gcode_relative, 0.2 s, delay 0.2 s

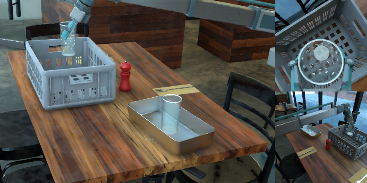R 1153 -239 249, 43 -25 -87, -50 -87 0, 66. Base. Camera 1562 1409 747, -38 -83 -41, -92 39 5

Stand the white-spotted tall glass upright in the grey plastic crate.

G91 G1 X0.0 Y0.1 Z-34.0 A0.0 B0.0 C0.0 S48.7
